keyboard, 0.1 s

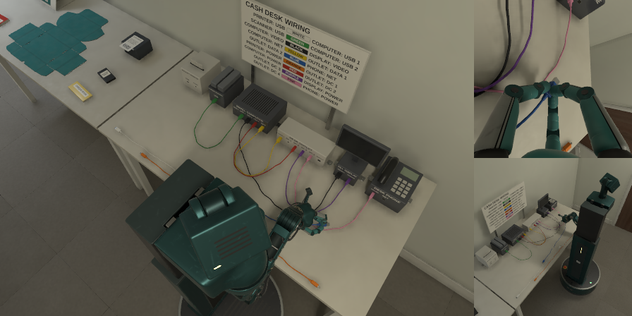R 293 1226 470, 74 67 -2, 31 -37 -87, 5, tips 0 -14 151, 3 1 146, -13 8 151. Base. Camera 1292, -2 85 53, 100 3 0

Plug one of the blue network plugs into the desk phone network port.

> w1 x5
